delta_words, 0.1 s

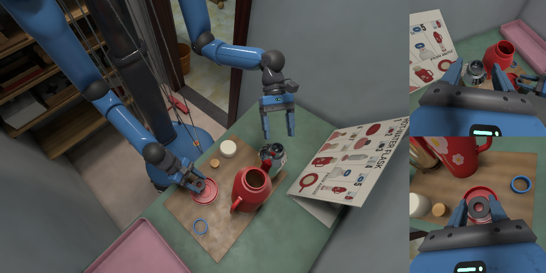R -68 775 235, 64 71 -28, -40 0 -92, 49. L 203 559 325, 9 57 -82, -99 0 -11, 66. Base. Camera 867, -5 86 50, 100 6 0

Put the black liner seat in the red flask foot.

R right 3 down 3 near 2 close 10 L down 6 near 4 B500500500
